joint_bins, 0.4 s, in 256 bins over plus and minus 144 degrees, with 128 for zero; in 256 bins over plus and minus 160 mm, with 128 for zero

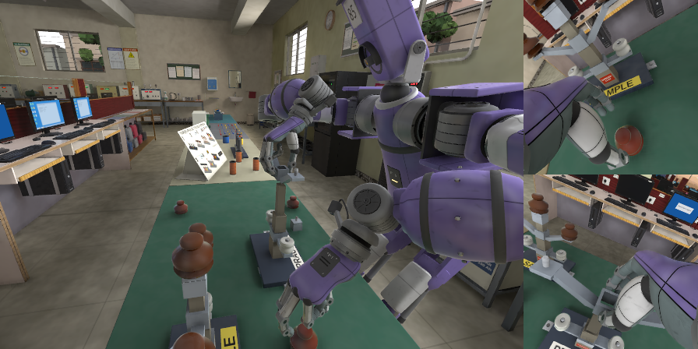R joints 118 25 -75 130 58 -97 104, 425 46 263, 0 26 -97, 100 0 0, 24, tips 15 27 124, 24 65 125, 6 65 126, -10 43 56. L joints 112 80 -106 131 34 -64 83, 445 303 81, 0 0 -100, -97 -26 0, 66, tips 15 -6 124, 24 -87 125, 6 -88 125, -10 -40 66. Torso joints 384. Base. Camera 596 591 456, -20 -92 -34, -98 21 2

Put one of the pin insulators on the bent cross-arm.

126 128 126 129 125 129 129 24 128 128 128 128 128 128 128 127 127 128 128 128 123 125 127 124 121 131 133 138 128 123 128 128 134 128 129 133 128 128 128 128 128 128 128 128
